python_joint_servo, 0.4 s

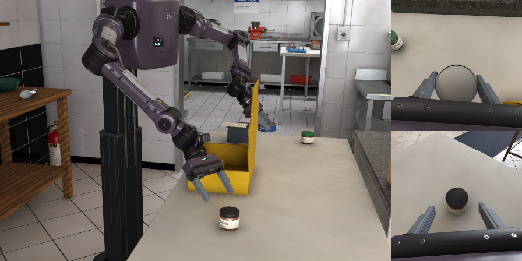R joints 64 54 -106 75 -5 -32 -67, 651 -404 88, 73 -23 -64, -30 -95 0, 83. L joints 55 58 -92 113 -26 -64 -54, 506 235 133, 66 20 -73, 30 -96 0, 72. Torso joints 898. Base. Camera 1293 -1480 627, -54 80 -27, 83 56 1
right.servo_j([1.115, 0.940, -1.845, 1.301, -0.086, -0.564, -1.177])
right.gripper.move(0.083)
left.servo_j([0.968, 1.017, -1.613, 1.976, -0.462, -1.120, -0.945])
left.gripper.move(0.072)
torso.move(0.898)
base.move(0.000, 0.000, 0.000)

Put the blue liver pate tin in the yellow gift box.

right.servo_j([1.114, 0.938, -1.845, 1.298, -0.086, -0.562, -1.176])
left.servo_j([0.562, 0.817, -1.145, 2.112, -0.944, -1.469, -0.703])
left.gripper.move(0.062)
